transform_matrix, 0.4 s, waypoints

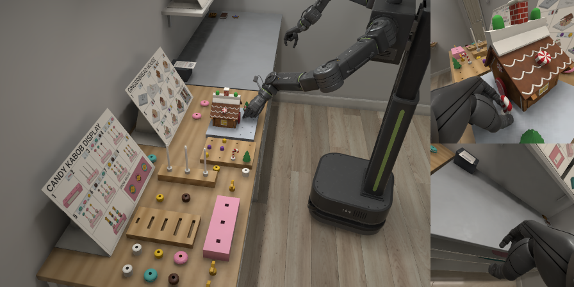R 500 -116 163, 0 0 -100, 97 -26 0, 20, tips 13 17 105, 13 62 106, 5 36 62, -8 34 56, -18 33 50. L 553 442 35, 49 0 -87, -3 -100 -2, 6, tips 13 -26 104, 13 -53 105, 6 -38 56, -8 -35 49, -18 -34 45. Base. Camera 108 1781 969, 32 -72 -62, -92 -40 -1
right matrix: 0.259 0.966 -0.002 0.500 0.966 -0.259 0.002 -0.116 0.001 -0.003 -1.000 0.163; gripper: 0.020; thumb: 0.013 0.017 0.105; index: 0.013 0.062 0.106; middle: 0.005 0.036 0.062; ring: -0.008 0.034 0.056; little: -0.018 0.033 0.050
left matrix: 0.870 -0.029 0.493 0.553 -0.035 -0.999 0.003 0.442 0.492 -0.020 -0.870 0.035; gripper: 0.006; thumb: 0.013 -0.026 0.104; index: 0.013 -0.053 0.105; middle: 0.006 -0.038 0.056; ring: -0.008 -0.035 0.049; little: -0.018 -0.034 0.045
base: 0.000 0.000 0.000

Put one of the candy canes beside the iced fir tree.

right matrix: 0.259 0.966 -0.002 0.500 0.966 -0.259 0.001 -0.116 0.001 -0.002 -1.000 0.163
left matrix: 0.870 -0.029 0.493 0.553 -0.035 -0.999 0.003 0.442 0.492 -0.020 -0.870 0.034; gripper: 0.003; thumb: 0.013 -0.027 0.105; index: 0.013 -0.052 0.105; middle: 0.006 -0.038 0.055; little: -0.017 -0.034 0.045
